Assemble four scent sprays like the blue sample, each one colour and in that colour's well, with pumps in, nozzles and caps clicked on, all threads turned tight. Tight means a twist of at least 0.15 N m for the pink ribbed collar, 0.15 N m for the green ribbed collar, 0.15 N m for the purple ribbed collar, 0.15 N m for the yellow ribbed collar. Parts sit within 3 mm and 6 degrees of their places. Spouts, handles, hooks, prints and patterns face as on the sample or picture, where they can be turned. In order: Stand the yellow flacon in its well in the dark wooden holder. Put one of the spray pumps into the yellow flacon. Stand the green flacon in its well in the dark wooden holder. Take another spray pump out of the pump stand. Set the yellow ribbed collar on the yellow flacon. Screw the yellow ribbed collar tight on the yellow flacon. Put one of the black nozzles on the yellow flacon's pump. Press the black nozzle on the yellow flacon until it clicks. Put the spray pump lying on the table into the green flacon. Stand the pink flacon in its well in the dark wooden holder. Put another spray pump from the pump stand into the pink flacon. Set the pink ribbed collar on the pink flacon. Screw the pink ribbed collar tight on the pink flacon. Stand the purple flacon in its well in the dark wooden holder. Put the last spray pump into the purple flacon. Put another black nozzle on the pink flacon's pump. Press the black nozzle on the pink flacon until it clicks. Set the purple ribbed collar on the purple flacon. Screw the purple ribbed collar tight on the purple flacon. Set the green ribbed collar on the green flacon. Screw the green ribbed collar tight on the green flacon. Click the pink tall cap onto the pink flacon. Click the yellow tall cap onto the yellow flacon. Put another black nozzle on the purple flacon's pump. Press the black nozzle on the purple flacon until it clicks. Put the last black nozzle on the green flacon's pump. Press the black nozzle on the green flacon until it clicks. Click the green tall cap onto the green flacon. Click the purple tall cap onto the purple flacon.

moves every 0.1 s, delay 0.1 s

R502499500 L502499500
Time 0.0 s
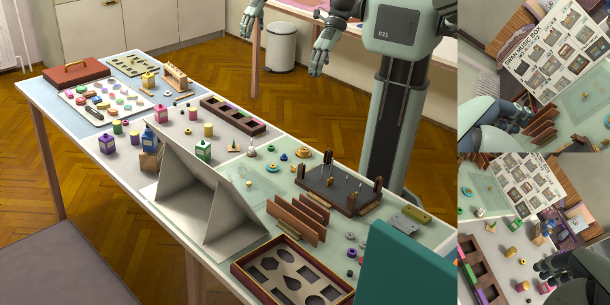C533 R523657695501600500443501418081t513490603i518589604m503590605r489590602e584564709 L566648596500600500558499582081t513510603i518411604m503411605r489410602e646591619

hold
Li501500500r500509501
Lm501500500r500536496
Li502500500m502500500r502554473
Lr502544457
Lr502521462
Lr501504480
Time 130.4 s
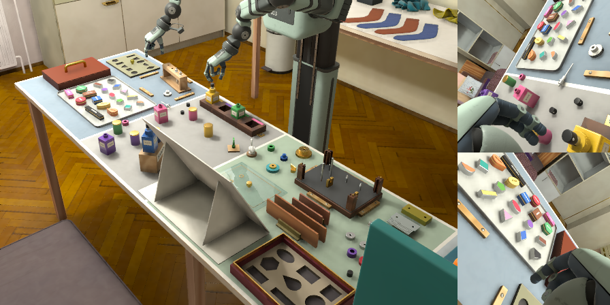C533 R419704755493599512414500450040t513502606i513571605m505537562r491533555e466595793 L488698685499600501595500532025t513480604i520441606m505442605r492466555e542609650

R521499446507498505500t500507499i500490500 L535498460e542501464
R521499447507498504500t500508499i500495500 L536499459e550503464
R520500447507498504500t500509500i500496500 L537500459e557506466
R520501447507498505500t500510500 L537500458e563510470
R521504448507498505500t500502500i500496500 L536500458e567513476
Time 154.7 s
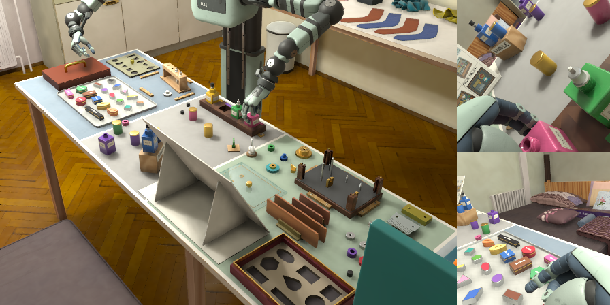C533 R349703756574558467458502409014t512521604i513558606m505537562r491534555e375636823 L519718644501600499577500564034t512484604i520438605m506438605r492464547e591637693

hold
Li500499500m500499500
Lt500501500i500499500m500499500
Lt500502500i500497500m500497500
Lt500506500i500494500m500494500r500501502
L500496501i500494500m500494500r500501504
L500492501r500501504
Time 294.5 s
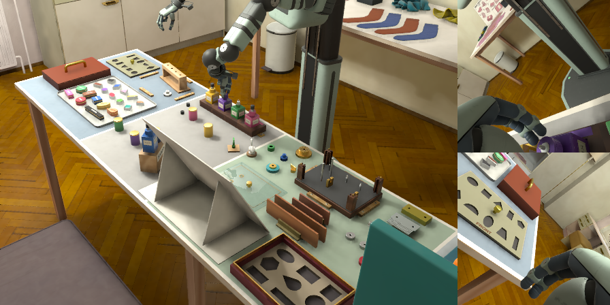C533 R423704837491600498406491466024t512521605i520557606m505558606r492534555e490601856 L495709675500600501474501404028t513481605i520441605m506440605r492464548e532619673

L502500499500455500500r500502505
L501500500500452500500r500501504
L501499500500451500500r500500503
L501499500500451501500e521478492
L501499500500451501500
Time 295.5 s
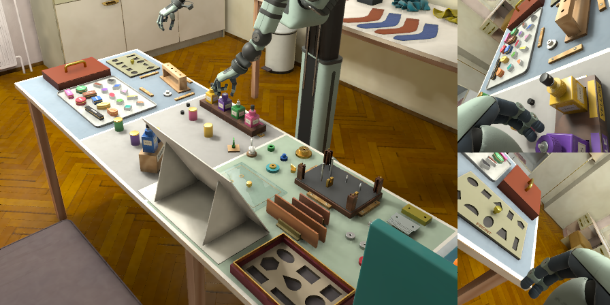C533 R424704837491600498406491466024t512521605i520557606m505558606r492534555e490601856 L496709675501600501600499498035t512485605i520437605m506437605r492466555e547597670

L499498500500459501500
L500499499499461501500
L500499499499460501500
L500499500500459500500
L501499499500457500500
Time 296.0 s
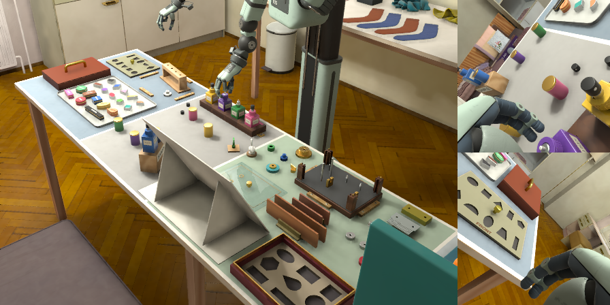C533 R423704837491600498406491466024t512521605i520557606m505558606r492534555e490601856 L495709675500600500572500569035t512485605i520437605m506437605r492466555e534594687

L501500499500453500500
L501500499500450500500
L501500499500449500500
L502500499500450501500
L502500499500451500500
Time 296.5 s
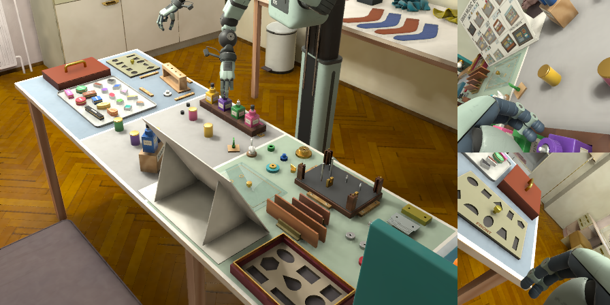C533 R424704837491600498406491466024t512521605i520557606m505558606r492534555e490600856 L495709675500600500490500599035t512485605i520437605m506437605r492466555e524601700

L502499499500456500500
L502500500500463500500
L502500500500477500500
L502500500500492500500
L502499500
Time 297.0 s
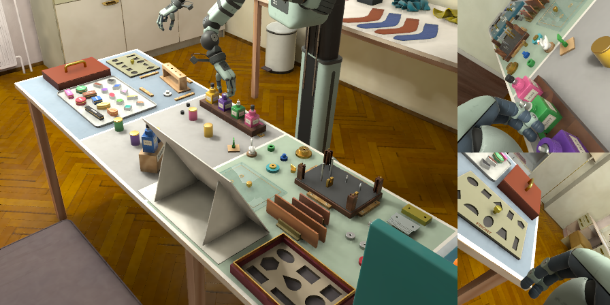C533 R423704837491600498406491466024t512521605i520557606m505558606r492534555e490600856 L495709675500600500432500573035t512485605i520437605m506437605r492466555e520611700

hold
hold
L501500499500500500500
L501501499t500496500i500502500m500502500
L502504500t500494500i500504500m500505500
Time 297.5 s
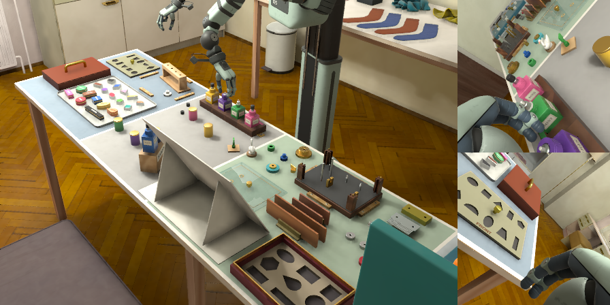C533 R424704837491600498406491466024t512521605i520557606m505558606r492534555e490600856 L495709675500600500432500573035t512485605i520437605m506437605r492466555e519611700

L502505500501500500500
Lt500495500i500504500m500505500
L502500499t500495500i500504500m500505500
Lt500495500i500504500m500505500
L502499499500506501500t500495500i500504500m500505500
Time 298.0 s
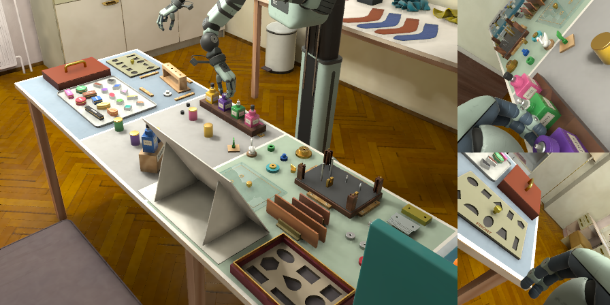C533 R424704837491600498406491466024t512521605i520557606m505558606r492534555e490600856 L495711675500600501432500573021t513477605i520443605m505444605r492466555e519612700

L501500500500519501500t500501500i500504501m499500500
L501500500500532500500t500498499i499500500m500501499
L501500499500542500500t500491497i499501499m500503498
L501499499500548500500t501484496i499504498m500507498r500500498
L501499499499549500500t501483495i499506498m500508498
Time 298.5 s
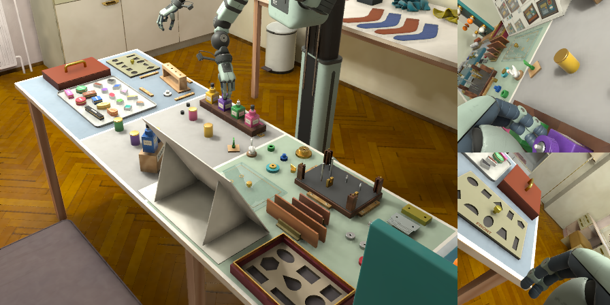C533 R424704837491600498406491466024t512521605i520557606m505558606r492534555e490600856 L495711675500600501479499598018t513476604i520445605m505445605r492466555e521606701

L501499499500549501500i499507498r500500497
L501500500500549501500t499488496i499506498
L501500499500547500500m500507497r500500498
L501499499500544500500r500500498
L501500499500541501500t500485496m500508497r500500498
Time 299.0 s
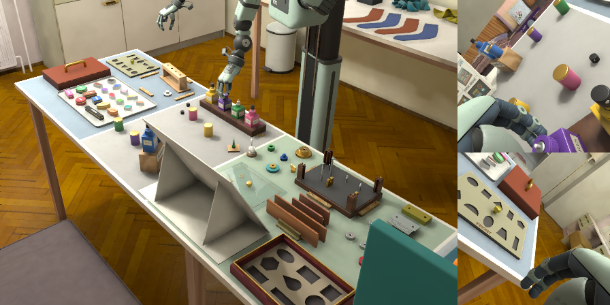C533 R424704837491600498406491466024t512521605i520557606m505558606r492534555e490600856 L495711675501600501565499576017t513475604i520445605m505446605r492466552e528597694

L501500499500540501500t500483495i499507499r500500498
L501500500500540500500t500482494i499507498m499509496r500500498
L501500499500541500500r500499498e525507466
L501500499500545500500r500499498
L501500499500549500500
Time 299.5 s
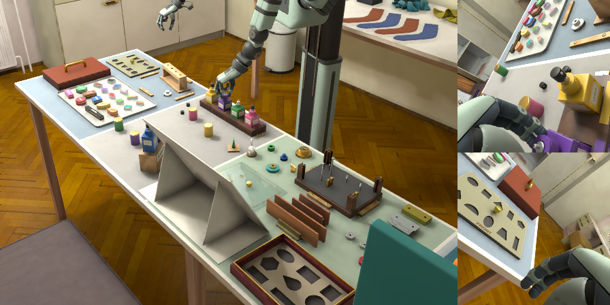C533 R424704837491600498406491466024t512521605i520557606m505558606r492534555e490601856 L495711675500600500600500510017t513475604i520445605m504446605r492465549e542596675

L501500500500550500500
L501500500500550500500r500499499
L501500500500550500500
L501500500500550500500t499483495
L501500500500549500500
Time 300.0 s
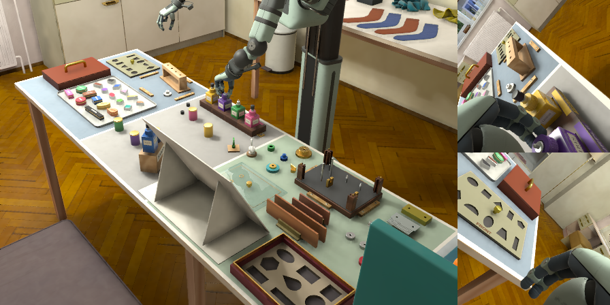C533 R424704837491600498406491466024t512521605i520557606m505558606r492534555e490601856 L495711675499600500566501425017t513475604i519445605m504446605r492464547e543604668

L501500500500549500500t499485495m501508497
L501500501500549499500t499486496i500506499m501507498
L502500501500547499500t499485495m500508497
L502500500500541500500t499483494i499507498
L502500500500531500500t500490497i499504499m500506498
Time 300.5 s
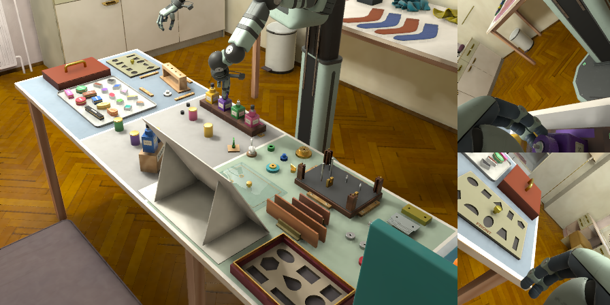C533 R423704837491600498406491466024t512521605i520557606m505558606r492534555e490601856 L495711675500600501481501402017t512475605i520446605m505446605r492464547e533617672

L502499500500515500500t501498500i500501500m501501500
L502498500500504500500t501501500i500499500m501500500
Li500499500m500499500
L501497500t500500499i500498500m500499500
L501495500t500501500m500499500
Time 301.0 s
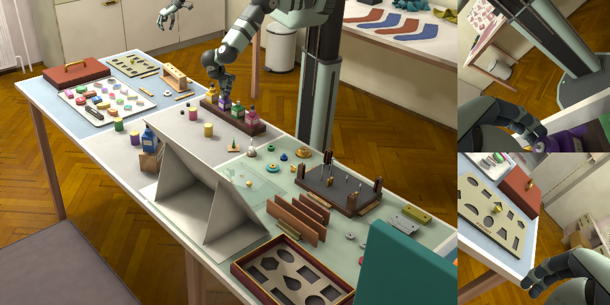C533 R424704837491600498406491466024t512521605i520557606m505558606r492534555e490601856 L495711675500600501461501408021t513477605i520444605m505444606r492464547e530621674

L502495500500494500500t500504500i500496500m500496500
L502498500500481500500t500508500i500493500m500493499r500501503
L502499500500467500500r500501504
L502499499500458500500t500504500i500497500r500501504
L502500499500453500500m500499500r500501505
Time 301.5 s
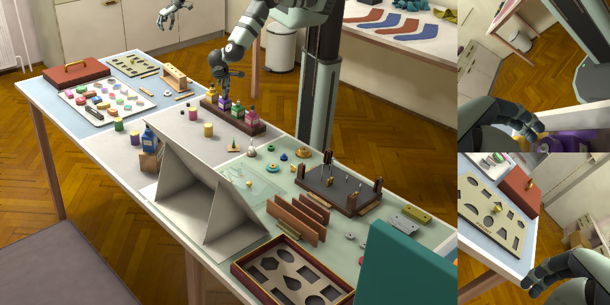C533 R423704837491600498406491466024t512521605i520557606m505558606r492534555e490601856 L495709675500600500496500400034t513484605i520437605m505437605r492465550e533616672

L502500500500451500500r500501504e520475491
L501499500500451501500r500501504
L501499500500451501500r500500502
L501500499500451500500
L501499499500451500500
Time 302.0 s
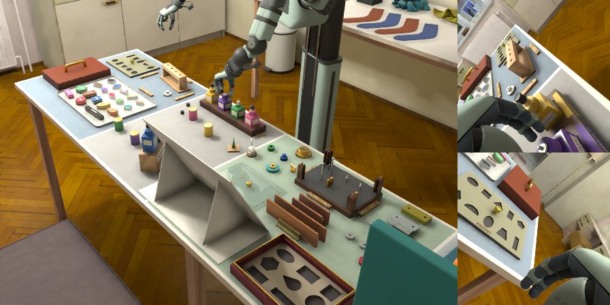C533 R424704837491600498406491466024t512521605i520557606m505558606r492534555e490601856 L496709675500600501578500438035t512485605i520437605m505437605r492466555e543603668

L500499500499451500500
L500499500499451500500
L500499500500453501500
L500499500500457501500
L500499500500459501500
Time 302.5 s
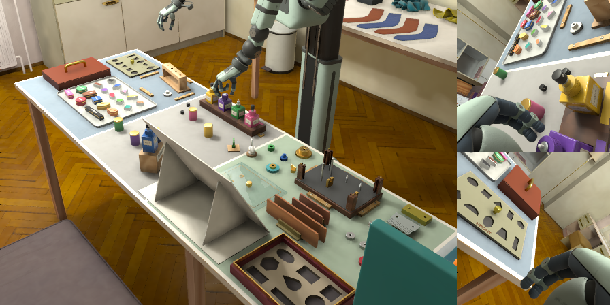C533 R424704837491600498406491466024t512521605i520557606m505558606r492534555e490601856 L496710675501600501597499524035t512485605i520437605m505437605r492466555e543595675

L500499499500460501500
L501499499500460500500
L501499499500459500500
L501499499500454500500
L501500499500451500500
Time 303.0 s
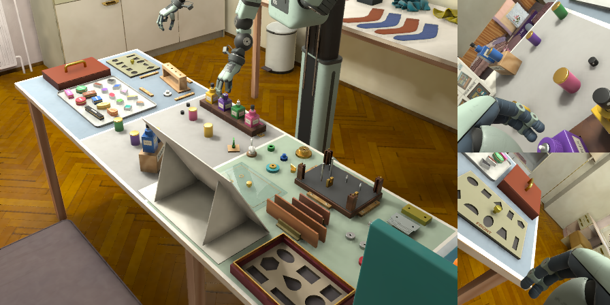C533 R424704837491600498406491466024t512521605i520557606m505558606r492534555e490601856 L495709675500600501553499585035t512485605i520437605m505437605r492466555e530595694

L501500499499450500500
L501500499500450500500
L502499499500450500500
L502500499500453500500
L502500500500459500500
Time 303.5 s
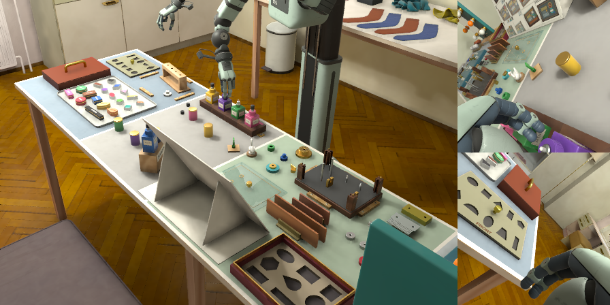C533 R423704837491600498406491466024t512521605i520557606m505558606r492534555e490600856 L495709675500600500463500593035t512485605i520437605m505437605r492466555e522604702

L502500500500469500500
L502500500500485500500
hold
hold
hold
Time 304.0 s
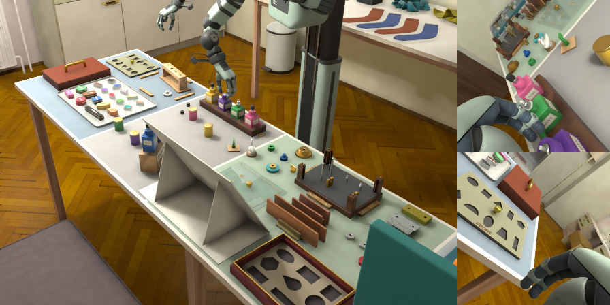C533 R424704837491600498406491466024t512521605i520557606m505558606r492534555e490600856 L495709675500600500432500573035t512485605i520437605m505437605r492466555e519611701

hold
hold
L502500497
hold
hold
hold
